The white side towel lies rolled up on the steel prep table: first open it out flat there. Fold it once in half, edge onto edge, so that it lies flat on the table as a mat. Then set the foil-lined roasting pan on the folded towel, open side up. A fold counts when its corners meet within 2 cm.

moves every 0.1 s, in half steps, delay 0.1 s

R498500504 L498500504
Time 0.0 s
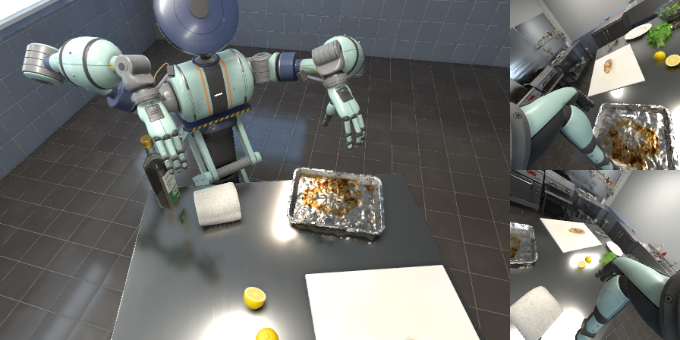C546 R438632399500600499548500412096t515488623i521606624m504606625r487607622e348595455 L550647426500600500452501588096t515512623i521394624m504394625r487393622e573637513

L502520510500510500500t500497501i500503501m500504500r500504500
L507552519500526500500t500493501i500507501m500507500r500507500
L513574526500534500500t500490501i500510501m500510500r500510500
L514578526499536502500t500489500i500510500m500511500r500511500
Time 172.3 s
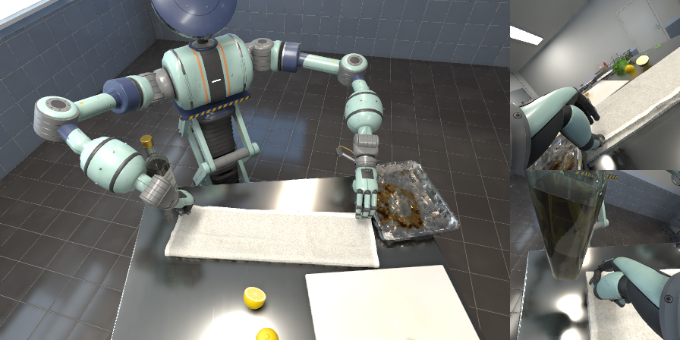C546 R426698399469594491556526579000t533578594i529609621m506540564r490538559e364613418 L567699395493588453512547587028t515475625i521432625m504432625r488432622e578647520

R509512524503492503500 L488510517
R502514510 L487512514
R497514503 L487510509
R495510498 L489506506
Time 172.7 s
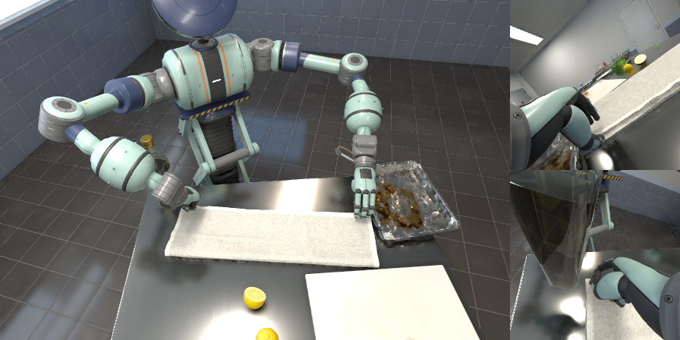C546 R428701402467594491553526581000t533578594i529609621m506540564r490538559e366614417 L567701397493588453512547587028t515475625i521432625m504432625r488432622e578647521

R494502493 L489502504
R494498489 L488498501
R493498486 L487496499
R491496485 L487496499
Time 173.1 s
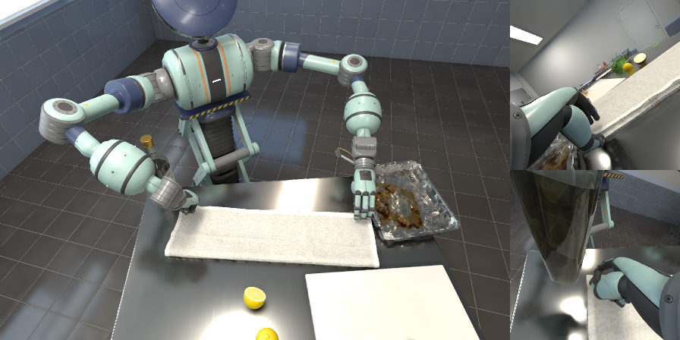C546 R427702400467594491553526581000t533578594i529609621m506540564r490538559e366615417 L567702396493588453512547587028t515475625i521432625m504432625r488432622e578648521

R491496485 L487498499
R493496486 L489496499
R493494490 L489496499
R495496496
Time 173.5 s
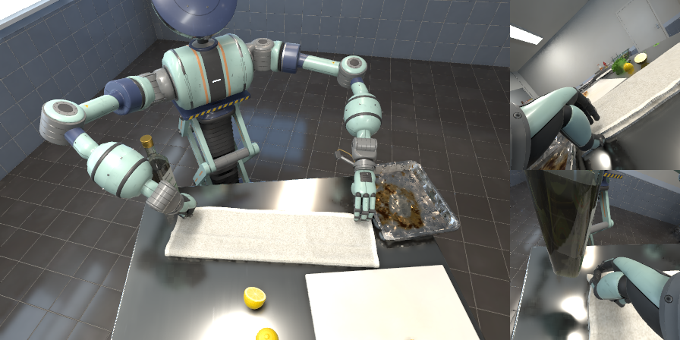C546 R426701396467594491553526581000t533578594i529610621m506540564r490538559e366615417 L566702394493588453512547587028t515475625i521432625m504432625r488432622e578649519

hold
hold
hold
R499480502 L485480513t500503500i500497500m500497500r500496500
R498460499 L483464519501500498500t500506500i500495500m500495500r500494500e499476493
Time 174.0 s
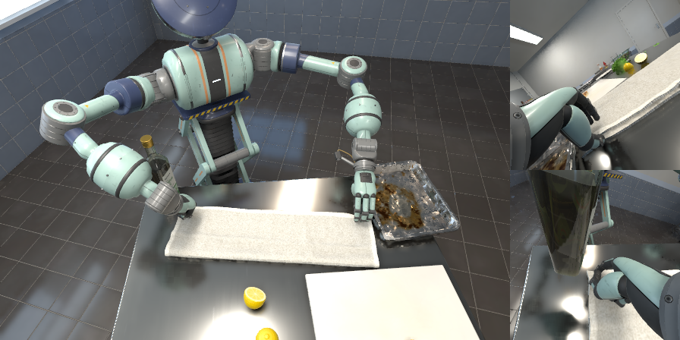C546 R425701395467594491553526581000t533578594i529610621m506540564r490538559e366615417 L566702394493588453512547587028t515475625i521432625m504432625r488432622e578647519

R491452491499506497500 L485460518505504494500t500505500i500495500m500495500e497480488
R480454482499510493500 L486468516509510489500e495498487
R472452470500514491500 L487476514514518484500e492514479
R466454463498518490500 L492486512519524482500e488518468
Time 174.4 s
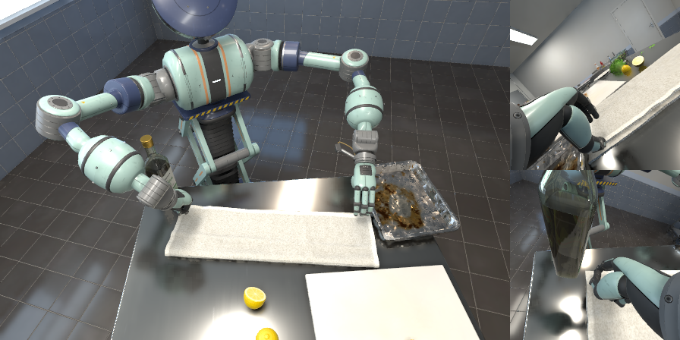C546 R424692393470595492556525579000t533578594i529610621m506540564r490538559e363613419 L565695397495590456518544588038t515480625i521427625m504427625r488426622e578642520

R462456463496518489500 L498486510519526482500e485514460
R454464470495516491500 L497488512519526482500
R445466477494512493500 L497486512520526480500
R438470481494510495500 L497484512518526480500
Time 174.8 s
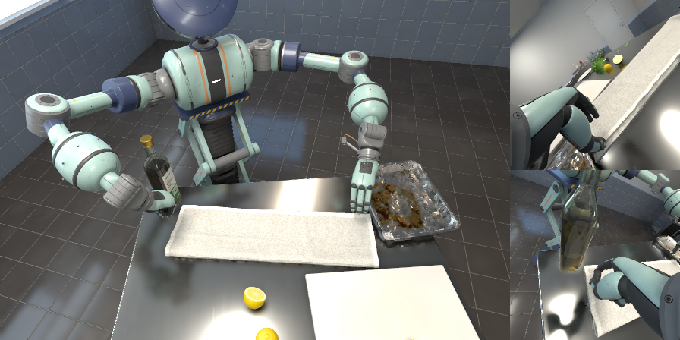C546 R416683385476597493568521570000t533578594i529610621m506540564r490538559e353614423 L565694399501596470539527588038t515480625i521427625m504426625r488426622e577643517

R436472482492512494500 L497486512518526480500
R435472484492512494500 L498486510520524480500
R437472484494510495500 L497486512520524480500
R441474484494510495500 L497486512520526480500
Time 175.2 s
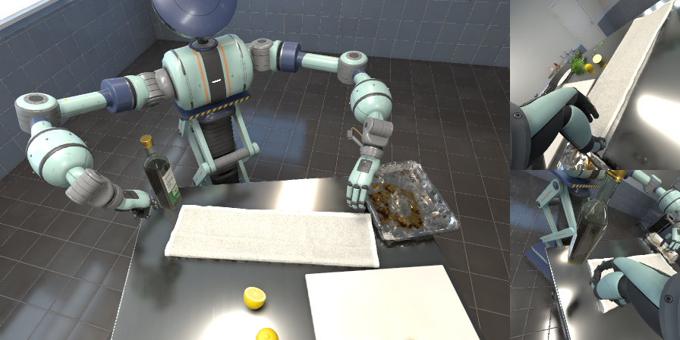C546 R403677380481598490575521563000t533578594i529610621m506540564r490538559e343618430 L565691401511598483559507581039t515480625i521427625m504426625r488426622e575639511

R464484492 L499488513520526480500
L499488513520526480500
R498498504 L499488513519526482500
L496490514519524482500
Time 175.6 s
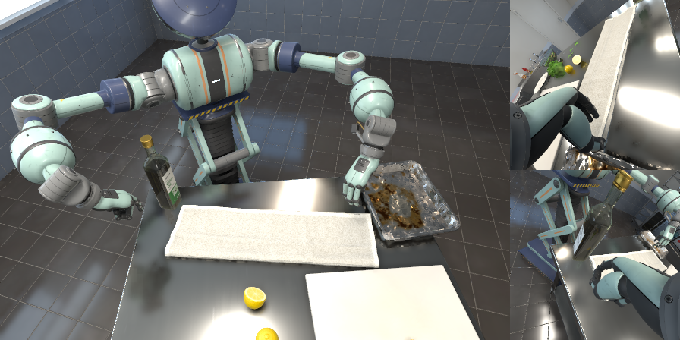C546 R395674377483598488578521559000t533578594i529610621m506540564r490538559e338620433 L566688404525597496575484564039t515480625i521427625m504426625r488426622e569635502

L496488514518524480500e459486442
L496488514518526480500e456488443
L496488514520526480500e452496441
L495490515520526480500e453498443
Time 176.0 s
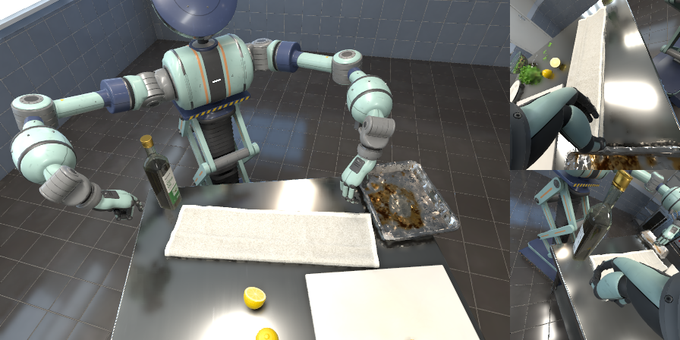C546 R395674377483598488578521559000t533578594i529610621m506540564r490538559e338620433 L566686406537593502581467548039t515480625i521427625m504426625r488426622e565631497

L495488515519526482500
L497490516520524480500
L495490515520524480500
L495490515517524481500
